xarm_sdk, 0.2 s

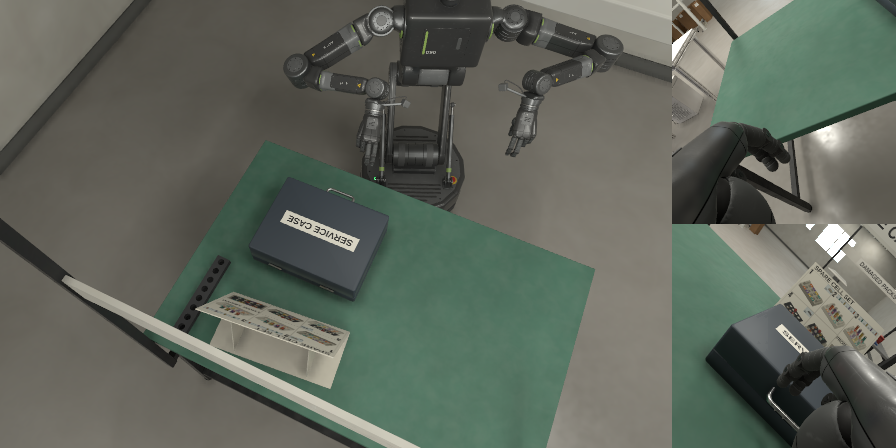R 426 -246 984, 28 -7 -96, 95 -14 29, 70, tips 15 4 124, 24 89 126, 6 89 125, -10 40 66, -21 39 60. L 381 235 1003, 1 -7 -100, -99 14 -2, 70, tips 15 -4 124, 23 -89 125, 6 -89 125, -10 -41 66, -22 -39 59. Base. Camera 1484 -318 2564, -44 -2 -90, -3 100 -1
right.set_servo_cartesian([426.1, -246.1, 983.7, 163.2, 1.7, 81.0])
right.set_gripper_position(619)
right.move_thumb(15.1, 3.9, 124.1)
right.move_index(24.1, 88.6, 125.7)
right.move_middle(6.3, 89.1, 125.3)
right.move_ring(-9.8, 40.1, 65.9)
right.move_little(-21.0, 39.5, 59.6)
left.set_servo_cartesian([381.0, 234.8, 1002.5, -178.7, -3.9, -98.2])
left.set_gripper_position(620)
left.move_thumb(14.8, -4.0, 124.2)
left.move_index(23.4, -88.9, 125.4)
left.move_middle(6.4, -89.3, 125.1)
left.move_ring(-9.7, -40.6, 65.7)
left.move_little(-21.6, -39.4, 59.2)
base.move(0.0, 0.0, 0.0)

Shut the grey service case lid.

right.set_servo_cartesian([415.6, -231.2, 994.3, 171.0, 1.0, 83.2])
right.set_gripper_position(617)
right.move_thumb(15.3, 4.7, 124.9)
right.move_index(24.0, 88.3, 125.6)
right.move_middle(6.2, 88.8, 125.2)
right.move_ring(-9.8, 40.3, 66.0)
right.move_little(-21.4, 39.3, 58.9)
left.set_servo_cartesian([381.2, 234.9, 1002.5, -178.7, -3.8, -98.2])
left.set_gripper_position(622)
left.move_thumb(14.8, -3.9, 124.2)
left.move_middle(6.4, -89.2, 125.1)
left.move_ring(-9.7, -40.6, 65.8)
left.move_little(-21.4, -39.4, 59.2)
base.move(0.0, 0.2, 0.0)
